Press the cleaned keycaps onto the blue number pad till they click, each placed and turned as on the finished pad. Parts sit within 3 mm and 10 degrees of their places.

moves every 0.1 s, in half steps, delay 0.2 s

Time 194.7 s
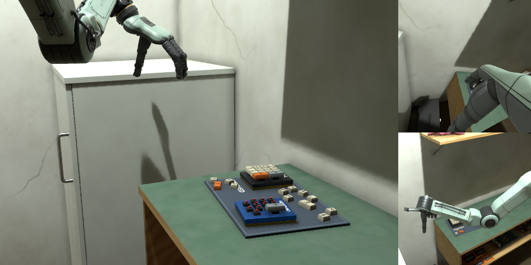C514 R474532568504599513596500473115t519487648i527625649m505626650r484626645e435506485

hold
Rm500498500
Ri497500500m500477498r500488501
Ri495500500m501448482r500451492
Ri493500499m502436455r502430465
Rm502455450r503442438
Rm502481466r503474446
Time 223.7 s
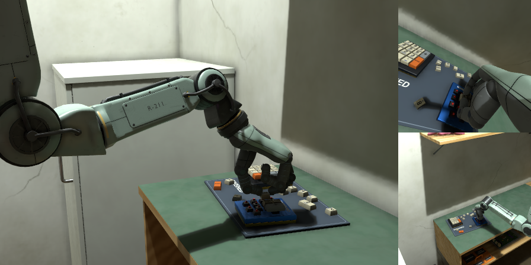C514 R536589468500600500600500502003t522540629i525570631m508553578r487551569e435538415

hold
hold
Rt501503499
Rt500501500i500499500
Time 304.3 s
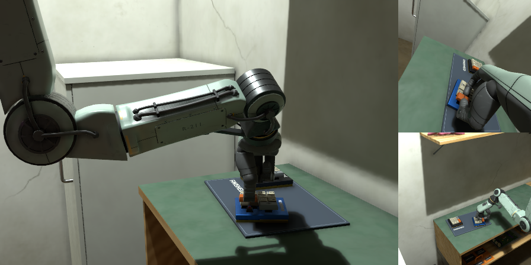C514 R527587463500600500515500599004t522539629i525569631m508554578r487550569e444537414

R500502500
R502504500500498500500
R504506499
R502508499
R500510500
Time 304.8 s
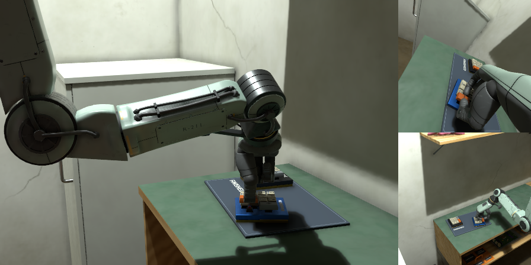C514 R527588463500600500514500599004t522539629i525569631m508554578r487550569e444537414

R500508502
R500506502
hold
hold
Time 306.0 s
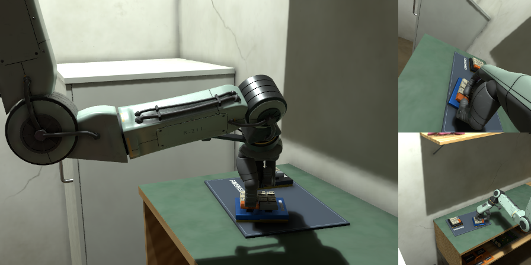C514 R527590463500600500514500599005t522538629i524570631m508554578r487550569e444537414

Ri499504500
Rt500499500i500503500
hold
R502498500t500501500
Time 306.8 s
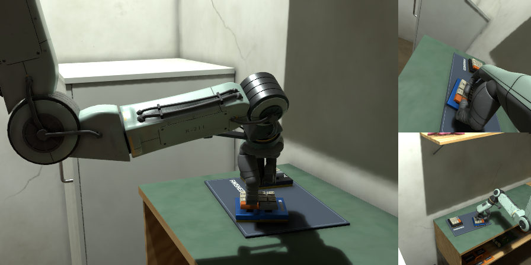C514 R529587464501600502513498599009t522536629i524575631m508553579r487550570e446537414

R550472534527486498500m499500506r500499506
R548490534529486501500i500499500m499500505r500499504
R535498525521490499500m500500502r500500503
R519498515513496499500m500500502
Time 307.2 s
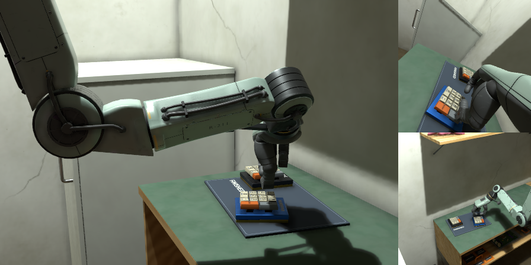C514 R539581472500597523502477597008t522537629i523576631m508552588r487548578e458534415

R507500506
hold
R500500500
hold
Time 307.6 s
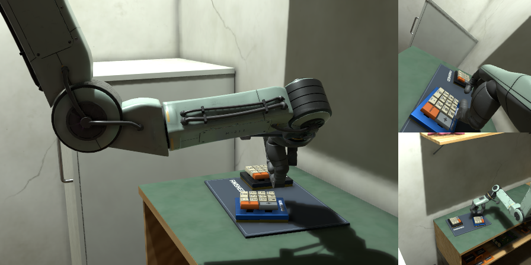C514 R541580474500596527501473596008t522537629i524575631m508552589r487548580e461533416

hold
Rt509505502i499508504m500500504
Rt537522501i497532511m499505527r500500515
Rt553542489i501567504m497549558r497521551
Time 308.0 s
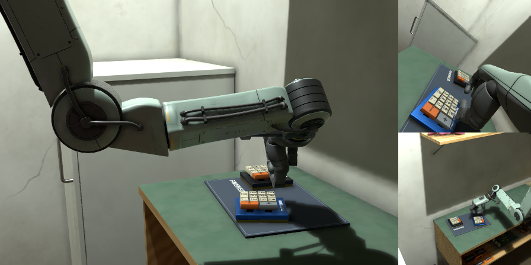C514 R541580474500596527501473596008t524538629i523577632m508552590r487548580e461533416

Rt546558472i507580483m497613539r493579560
R500500500500498500500t516563460i512558475m500617503r492615524
Rt492548467i510527481r495595487
Rt487526480i506507493
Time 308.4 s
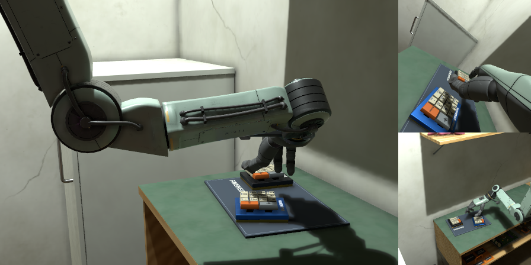C514 R541580474500596527501473596042t585598605i528663625m505655644r480623645e461533416

Rt489507498i499494507m500504496
Rt496487510i491461528m499470517r500487509
Rt491469517i488422535m499407515r503433521
Rt479454513i493404520m502383471r507391489
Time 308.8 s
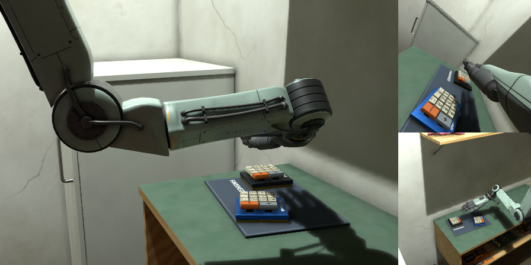C514 R541580474500596527500473596024t569621593i530658630m506670634r478664625e461533416

Rt465447499i499428502m503416447r507407448
Rt469460492i502465495m503470456r506454440
Rt481477493i500495499m501495484
Rt490494496i500502501m500499493r500499490
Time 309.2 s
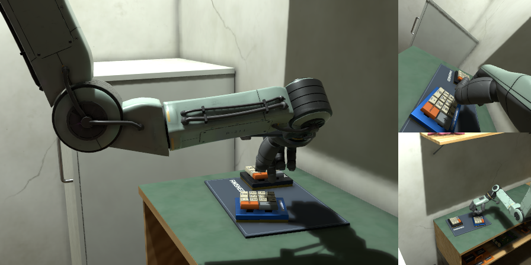C514 R541580474500596527500473596000t540558601i524555648m508553596r486549585e461533416

Rt494498497m500500494r500500497
R500506500t498499498
R500516500
R500520500
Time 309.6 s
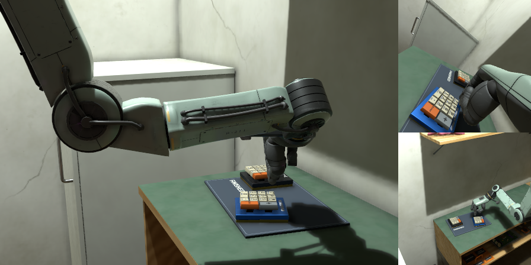C514 R541582474500596527500473596000t529552598i523559649m508552590r487549580e461533416

R500518500t499501499
R500522500t499501499
R500528500
R498526500
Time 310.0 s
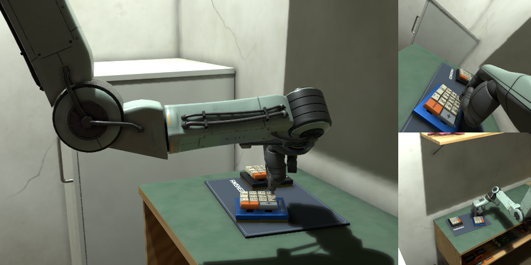C514 R541586474500596527500473596000t528553597i523558649m508552590r487549580e461533416

R496530499t499500500
R498532500i500499500
Ri500498499
hold
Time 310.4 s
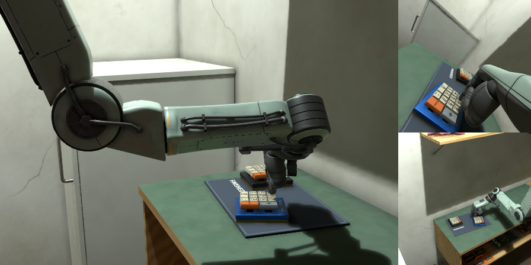C514 R541586474501596529500471596000t527553597i523559650m508552590r487549580e462533416

hold
R498512500i499500500
R496494499
R491488504i500499500
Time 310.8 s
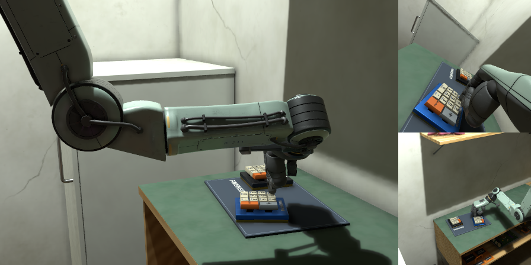C514 R541586474500596528500472596000t527553597i523560650m508552590r487549580e462533416

R483486504i500496499
R477494501i500498499
R479504501
R489520502
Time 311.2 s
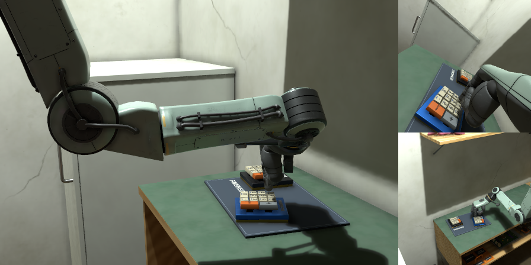C514 R537584474500596527500473596000t527553597i523557649m508552590r487549580e458534415

R498530501
R498528500i499504501
R499534498
R498534500i499505502
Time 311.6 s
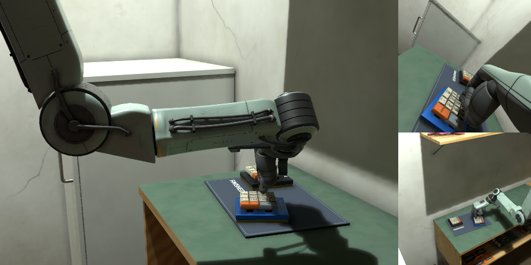C514 R536586474501596528500472596000t527553597i523557648m508552590r487549580e457534415

Ri499506502
Ri499504501
Ri500501500
Ri500502501
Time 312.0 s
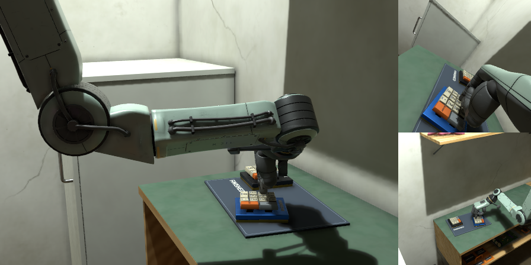C514 R536586474500596529500471596000t527552597i523557649m508552590r487549580e457534415

R497528503
R498512501
R496494501i499502500
R489488504
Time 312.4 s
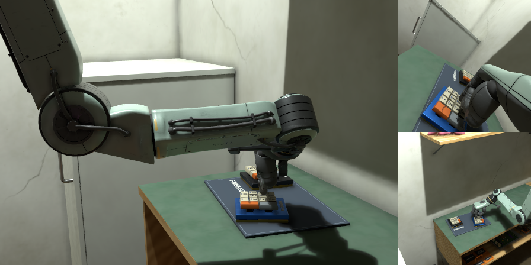C514 R536586474500596528500472596000t527552597i523558649m508552590r487549580e457534415

R483486502
R477494501
R480506499
R490520500
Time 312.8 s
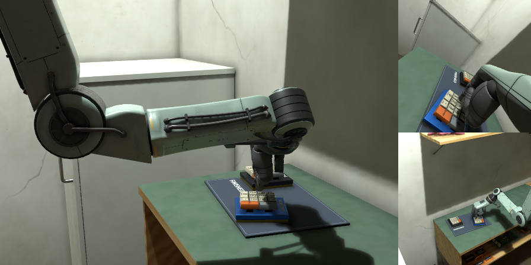C514 R533584474500596527500473596000t527552597i523557649m508552590r487549580e453535415

R498528500
R500526500
R498532500i500501500
R500534500
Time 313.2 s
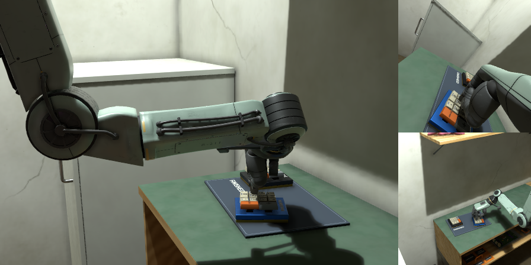C514 R531586474501596528500472596000t527552597i523556648m508552590r487549580e452535415

hold
Ri500501501
hold
Ri499503501
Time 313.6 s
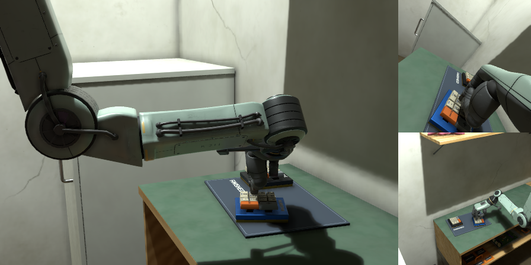C514 R531586474500596529500471596000t527552597i523557649m508552590r487549580e452535415

R498532501i499501500
R498516501
R498496501
R492488500i499502501
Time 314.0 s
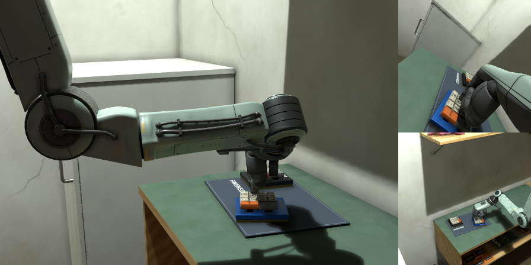C514 R531586474500596528500472596000t527553597i523559649m508552590r487549580e452536415

R482486496i500498500
R478494491
R479504491
R487518495
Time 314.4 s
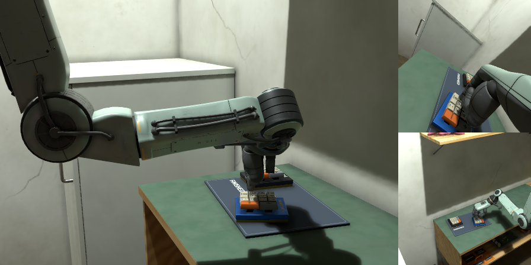C514 R528584473500596527500473596000t527553597i523557649m508552590r487549580e449536414

R496530499i500501500
R500528500
R500532498
R500532500
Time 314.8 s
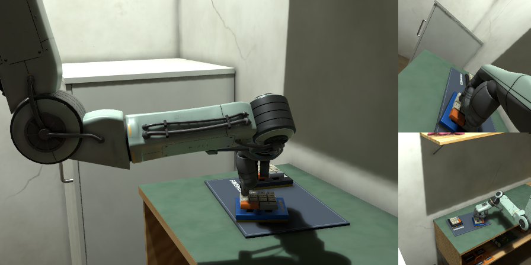C514 R526586472501596528500472596000t527552597i523557648m508552590r487549580e447536414

hold
hold
R500512502
R500494500
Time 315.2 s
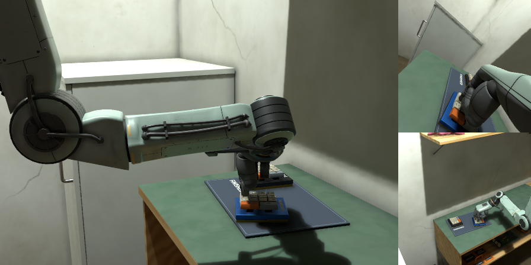C514 R526586472500596528500472596000t527552597i523557649m508552590r487549580e447536414

R509486498i499502501
R518484492i499503501
R522494487i500502501
R519506488
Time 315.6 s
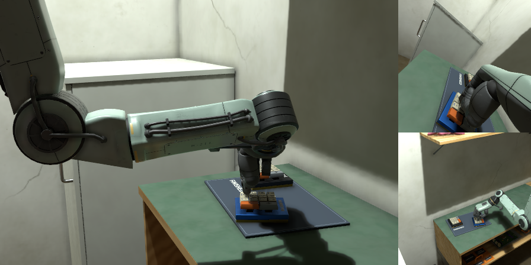C514 R528584472500596527500473596000t527552597i523558649m508552590r487549580e448536414

R514520495i500499500
R504528499
R498528500
R496532499
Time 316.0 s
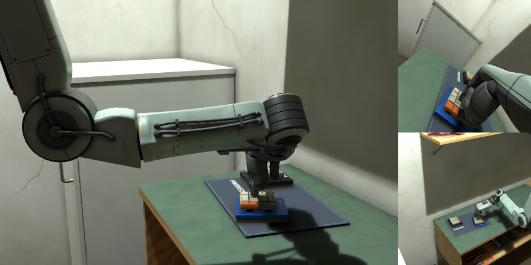C514 R531586470500596528500472596000t527553597i523559649m508552590r487549580e451536414

R496532499i500499500
hold
hold
R496512501i501497499
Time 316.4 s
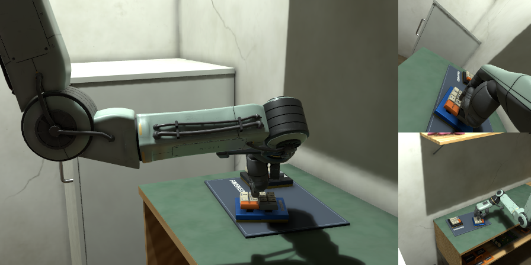C514 R531586470501596529500471596000t527553597i523560650m508552590r487549580e452536414

R498494501i501496499
R508486502
R516486500
R519494498i499500500
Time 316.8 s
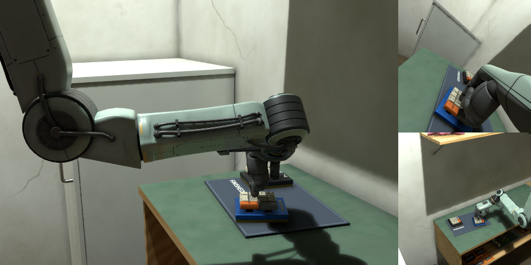C514 R532585470500596527500473596000t527553597i524557649m508552590r487549580e452536414

R519506498i499501500
R515520499
R504528501i500501500
R500526500
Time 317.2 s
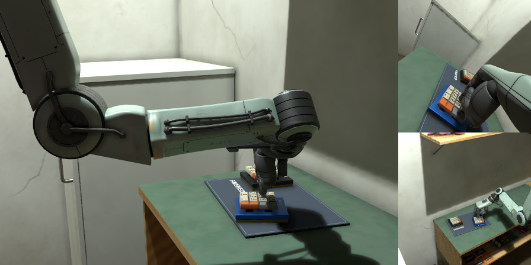C514 R536586470500596527500473596000t527552597i523556648m508552590r487549580e456535414

R499532498
R500532500i499503501
hold
Ri499503501
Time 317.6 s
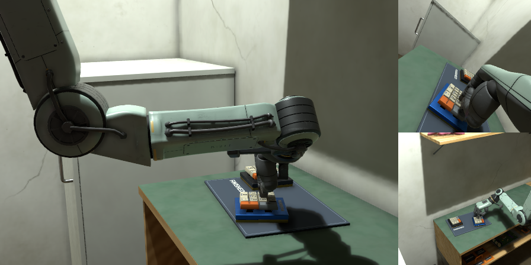C514 R536586469500596529500471596000t527552597i523557649m508552590r487549580e456534414

hold
R500528502
R500512502i499503501
R501494502
R510486502
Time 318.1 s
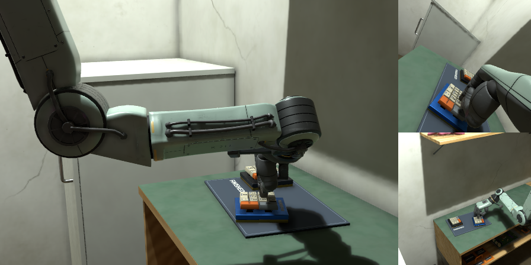C514 R536586469500596528500472596000t527553597i523558649m508552590r487549580e456535414

R516486500i500499500
R521494499
R519506498
R513520499i500499500
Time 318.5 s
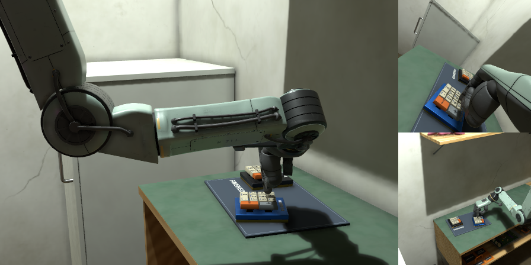C514 R539584469500596527500473596000t527553597i523558649m508552590r487549580e459534414

R504528501
R498528500
R496532499
R496532499
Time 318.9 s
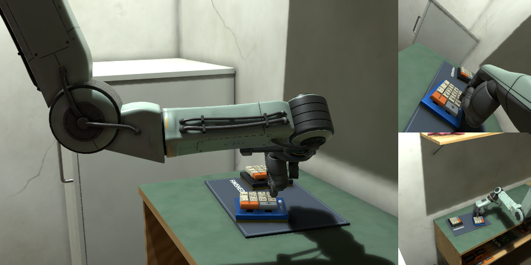C514 R541586469501596528500472596000t527553597i523559649m508552590r487549580e461533414

hold
hold
R496510501
R496492499
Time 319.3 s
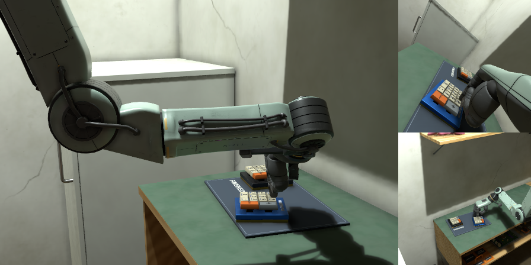C514 R541586469501596528500471596000t527553597i523559649m508552590r487549580e461533414

R498486491i500497499
R498486483i500499500
R497494479
R497506479i500501500
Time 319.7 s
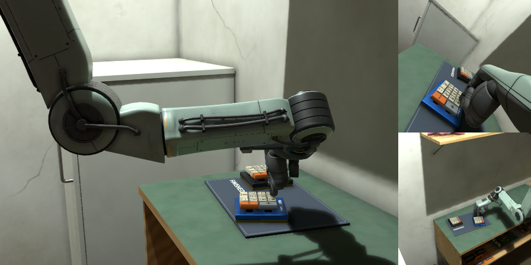C514 R541584467500596527500473596000t527553597i523557649m508552590r487549580e460534414

R501520488
R500528498
R500528500
R498534500i499503501
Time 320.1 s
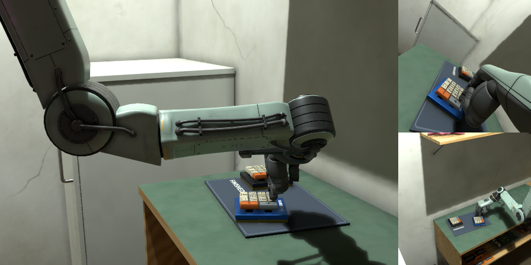C514 R540586464500596528500472596000t527553597i524556648m508552590r487549580e460533413

R500534500i499503501
Ri499503501
R500534502i499503501
hold
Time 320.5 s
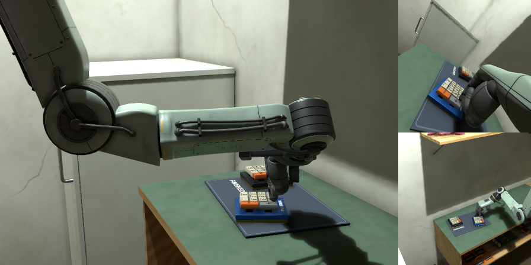C514 R540586464500596529500471596000t527553597i523557649m508552590r487549580e461533413

R500530502
R500514502
R497496503
R490488506i499503501
R483486504i500498499
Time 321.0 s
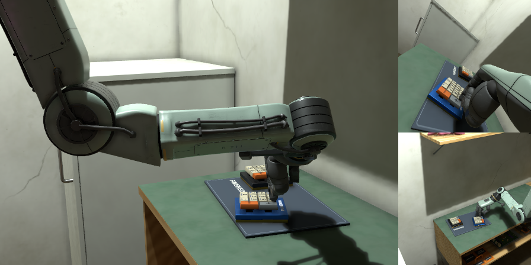C514 R540586464500596527500473596000t527553597i523559649m508552590r487549580e460534413

R477494501i500497499
R479506501
R489520502
R498530500i500499500
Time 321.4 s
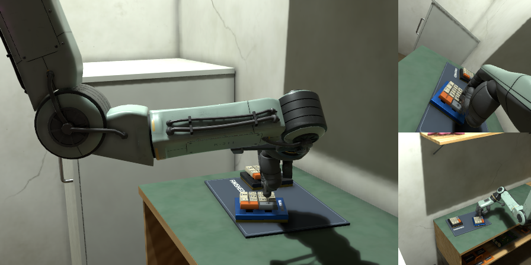C514 R536584465500596527500473596000t527553597i523558649m508552590r487549580e455535413

R500528498i500498499
R499534498i500499500
Ri500499500
Ri500498499
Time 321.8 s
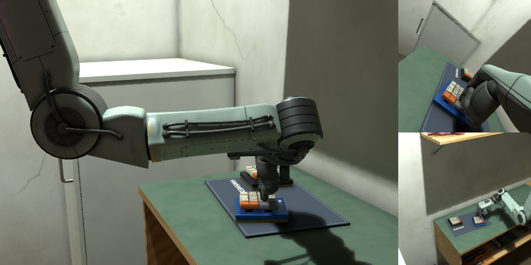C514 R535586465501596529500471596000t527553597i523558649m508552590r487549580e456535413

Ri500499500
Ri500501500
R498528501i500501500
R498512501
R497494503
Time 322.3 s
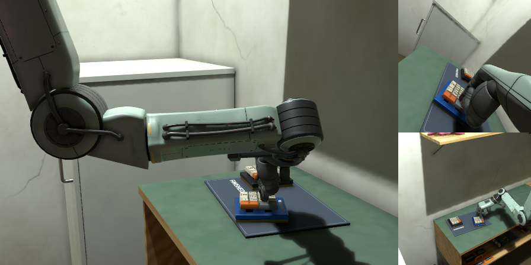C514 R535586464500596529500471596000t527552597i523557649m508552590r487549580e456535413

R489486504
R481484502i499503501
R478494499i500502501
R482506500
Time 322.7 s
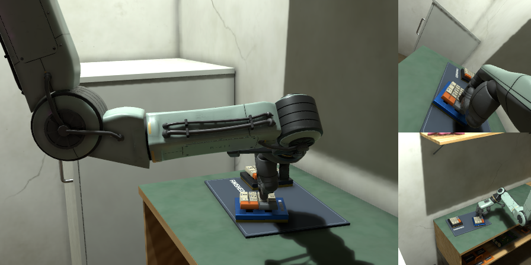C514 R534585465500596527500473596000t527552597i523556648m508552590r487549580e453536413

R489520502i499500500
R498528501i500499500
R500528500
R500534498
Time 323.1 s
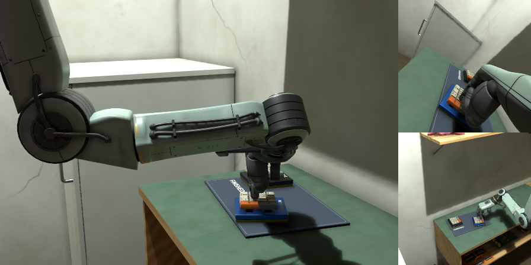C514 R531586465500596527500473596000t527553597i523558649m508552590r487549580e450536413

hold
hold
R500534502
Ri500497499
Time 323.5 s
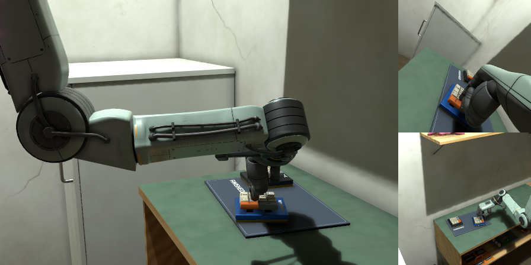C514 R531586465500596529500471596000t527553597i523559650m508552590r487549580e451536412

R500530502
R500512502
R498494501
R491488502i500497499
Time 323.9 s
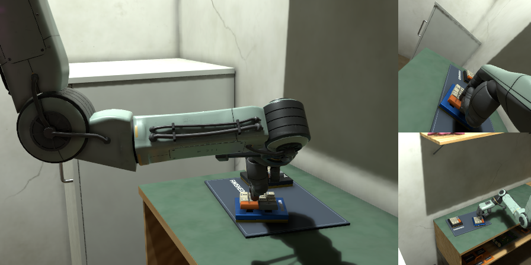C514 R531586465500596528500472596000t527553597i523559649m508552590r487549580e451536412

R483486502
R477494501i500501500
R479506501i500501500
R489520502
